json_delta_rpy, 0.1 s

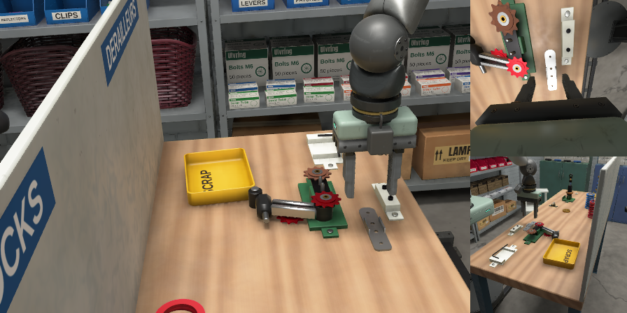R 456 61 70, 0 0 -100, -100 0 0, 53. Camera 662 826 529, 0 -89 -46, -100 4 -6

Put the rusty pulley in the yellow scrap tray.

{"arm": {"position": {"x": 8.9, "y": -14.8, "z": 3.8}, "grip": 0.51}}
